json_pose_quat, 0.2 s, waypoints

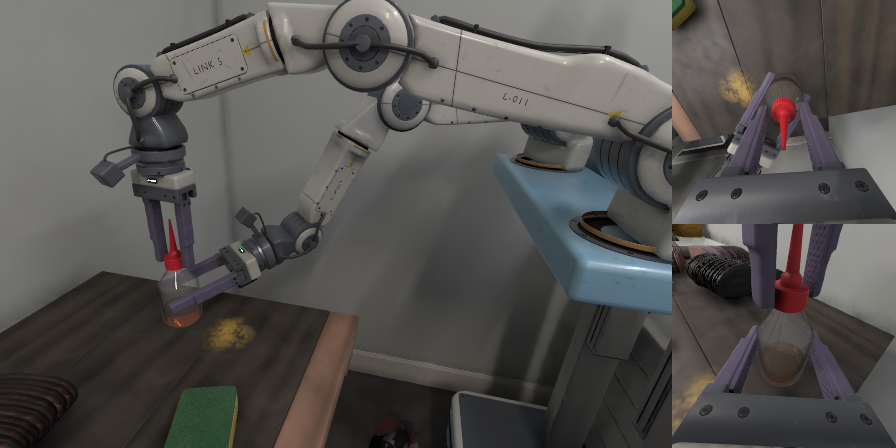R 892 197 748, 66 71 -24, 73 -68 0, 59. L 885 190 816, 0 0 -100, 99 -11 0, 40. Camera 531 640 1099, 19 -90 -39, -97 -23 4
{"right": {"position": [0.892, 0.197, 0.748], "rotation": [0.246, -0.723, -0.314, -0.563], "gripper": 0.059}, "left": {"position": [0.885, 0.190, 0.816], "rotation": [0.000, -0.747, -0.665, 0.002], "gripper": 0.040}}

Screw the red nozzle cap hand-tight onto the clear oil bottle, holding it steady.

{"right": {"gripper": 0.050}, "left": {"position": [0.885, 0.190, 0.817], "gripper": 0.020}}
